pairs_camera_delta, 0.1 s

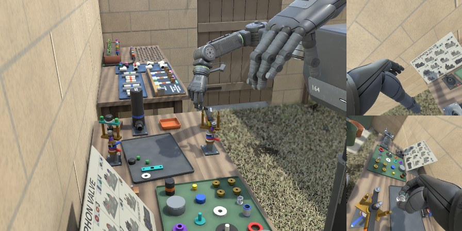R 104 -39 1221, 2 91 40, -35 38 -85, 12, tips 13 27 104, 20 52 105, 4 52 105, -9 34 48, -18 34 44. L 158 -57 445, 3 91 41, 96 -14 25, 81, tips 13 10 103, 18 -89 104, 3 -90 105, -11 -90 102, -24 -88 86. Base. Camera 1522, -3 -91 -40

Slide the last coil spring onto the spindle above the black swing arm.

R: position x=+19 y=-20 z=+12 rotation rx=-0.2 ry=-6.6 rz=-3.5 grip=-12 thumb thumb_x=+1 thumb_y=+10 thumb_z=-3 index index_x=-1 index_y=-6 index_z=-2 middle middle_x=+1 middle_y=-4 middle_z=-2 ring ring_x=+0 ring_y=+0 ring_z=+0 little little_x=+0 little_y=+0 little_z=+0 | L: position x=+0 y=+0 z=+0 | base forward=+0 left=+0 turn_left=+0.0
